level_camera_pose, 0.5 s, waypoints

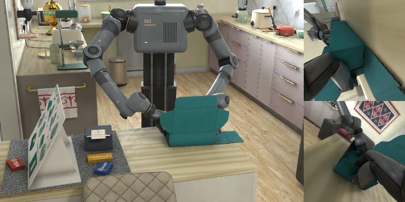R 76 767 1685, 21 98 2, 97 -21 11, 5, tips 17 32 122, 24 53 123, 6 53 124, -14 44 56. L 282 773 1666, 22 46 -86, 97 -1 24, 0, tips 14 -32 109, 24 -46 106, 6 -45 63, -14 -43 56. Base. Camera 1686, 0 34 94, 100 0 0
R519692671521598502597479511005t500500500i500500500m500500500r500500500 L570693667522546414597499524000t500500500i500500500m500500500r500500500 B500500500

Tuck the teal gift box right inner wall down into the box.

R519695671521598503597479510000t500509498i500498500m500494498 L571695667522545413597498524000t500501500i500499501m500500501 B500500501
